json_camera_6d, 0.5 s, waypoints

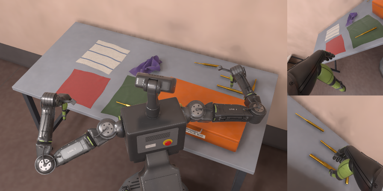R 560 -79 2068, 2 68 74, 42 -68 61, 35, tips 15 22 125, 21 72 126, 4 71 125, -13 72 122, -27 73 109. L -403 75 1741, 2 67 74, -12 74 -67, 96, tips 15 12 123, 21 -106 124, 4 -106 125, -13 -107 122, -28 -104 102. Base. Camera 1562, -2 -67 -74
{"right": {"position": [0.560, -0.079, 2.068], "rotation": [-0.909, -0.295, 0.295, 0.416, -0.675, 0.609], "gripper": 0.035, "thumb": [0.015, 0.022, 0.125], "index": [0.021, 0.072, 0.126], "middle": [0.004, 0.071, 0.125], "ring": [-0.013, 0.072, 0.122], "little": [-0.027, 0.073, 0.109]}, "left": {"position": [-0.403, 0.075, 1.741], "rotation": [0.993, 0.073, -0.092, -0.116, 0.736, -0.667], "gripper": 0.096, "thumb": [0.015, 0.012, 0.123], "index": [0.021, -0.106, 0.124], "middle": [0.004, -0.106, 0.125], "ring": [-0.013, -0.107, 0.122], "little": [-0.028, -0.104, 0.102]}, "base": [0.000, 0.000, 0.000]}

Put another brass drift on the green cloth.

{"right": {"position": [0.568, -0.066, 2.084], "rotation": [-0.909, -0.297, 0.292, 0.416, -0.684, 0.600], "gripper": 0.035, "thumb": [0.015, 0.021, 0.124], "index": [0.022, 0.072, 0.126], "middle": [0.004, 0.071, 0.125], "ring": [-0.013, 0.072, 0.122], "little": [-0.028, 0.073, 0.109]}, "left": {"position": [-0.403, 0.075, 1.741], "rotation": [0.993, 0.073, -0.092, -0.116, 0.736, -0.667], "gripper": 0.096, "thumb": [0.015, 0.012, 0.123], "index": [0.021, -0.106, 0.124], "middle": [0.004, -0.106, 0.125], "ring": [-0.013, -0.107, 0.122], "little": [-0.028, -0.104, 0.102]}, "base": [0.000, 0.000, 0.000]}
